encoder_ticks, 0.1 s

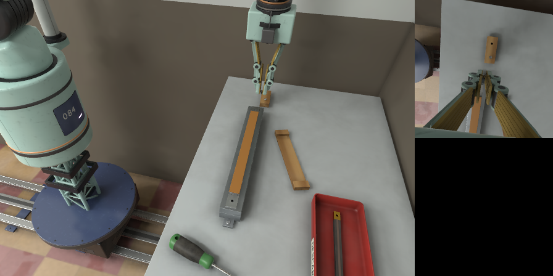R joints -11 40 105 1 35 101, 774 154 100, 1 1 -100, 100 0 1, 8. Torso joints 147. Camera 816 -641 600, -20 70 -68, 96 27 -1
1917,2499,3244,2057,2442,3195,8,147

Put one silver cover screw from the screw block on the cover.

1954,2496,3263,2049,2432,3165,5,147
